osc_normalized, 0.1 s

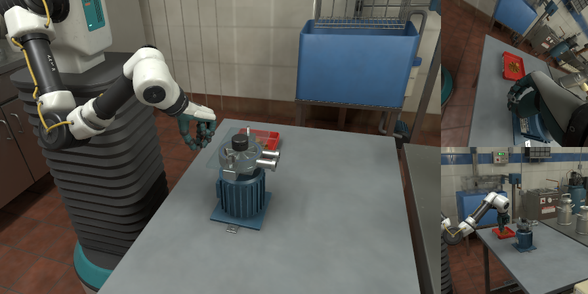R 471 -242 127, 0 0 -100, 50 87 0, 9, tips 15 33 124, 24 56 125, 6 59 125, -10 41 58, -21 40 53. Base. Camera 754 -887 552, -28 80 -53, 96 29 -6

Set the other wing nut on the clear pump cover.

[0.041, 0.002, 0.131, 0.000, 0.000, 0.000, 1.00, 0.000, 0.000, 0.000, 0.000, 0.000, 0.000, 0.000, 0.000, 0.000, 0.000, 0.000, 0.000, 0.000, 0.000, 0.000, 0.000, 0.000, 0.000]
